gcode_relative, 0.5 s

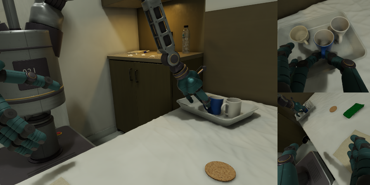R 603 -85 759, 18 72 -67, 72 -56 -41, 202, tips 0 -119 232, 37 116 235, 0 116 235, -37 116 235. L 667 738 553, 27 55 -79, 88 -48 -3, 0, tips 0 11 231, 37 -125 232, 0 -3 233, -37 -125 232. Camera 1203 -207 952, -73 62 -29, 66 75 -7

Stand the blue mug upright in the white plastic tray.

T1 G91 G1 X0.0 Y0.1 Z0.0
T2 G91 G1 X0.5 Y-0.4 Z-9.7 A4.9 B-2.1 C0.0 S0.0
